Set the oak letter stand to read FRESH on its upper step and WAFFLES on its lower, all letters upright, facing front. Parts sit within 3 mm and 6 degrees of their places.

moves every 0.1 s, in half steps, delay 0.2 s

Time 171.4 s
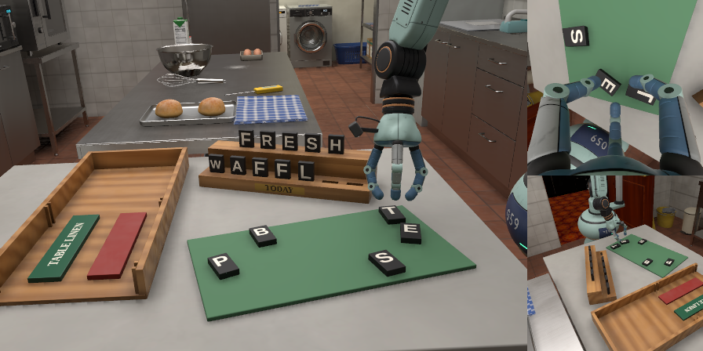C522 R560602468491590457520544588048t500468646i528516647m473516646e594465481

R514520488
R504512497
hold
hold
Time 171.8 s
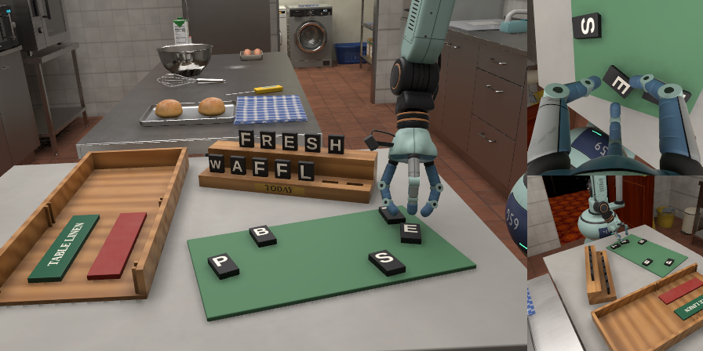C522 R563606465490588453518548586048t500468646i528516647m473516646e590467483

hold
R500512496500502500500
R501524494
R501530494498502500500
R500530498
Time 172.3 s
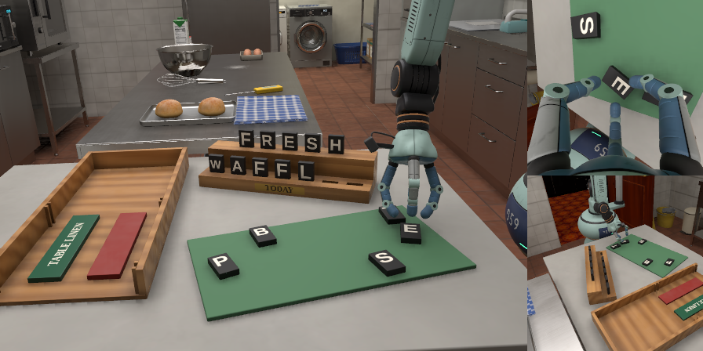C522 R563608464490588453519548586048t500468646i528516647m473516646e587470483

R500522500
R500512500
R500506500i500501500
R500506498m500501501
